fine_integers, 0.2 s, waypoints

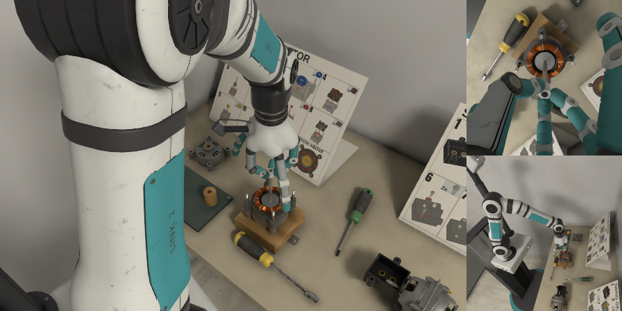R 431 220 202, 0 0 -100, 100 -9 0, 10, tips 0 -12 146, 89 -29 145, 8 11 146, -7 10 146, -89 -29 145. Base. Camera 70 -178 817, 39 57 -73, 79 -61 -6
43086,22017,20206,23203,21164,16,956,0,-1190,14553,8882,-2879,14505,820,1098,14561,-735,1040,14631,-8886,-2910,14543,0,0,0

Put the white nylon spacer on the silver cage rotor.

43087,22102,19708,23202,21162,47,0,0,-366,14065,8850,-2866,14519,259,487,14106,-120,286,14126,-8858,-2909,14556,1,3,-1
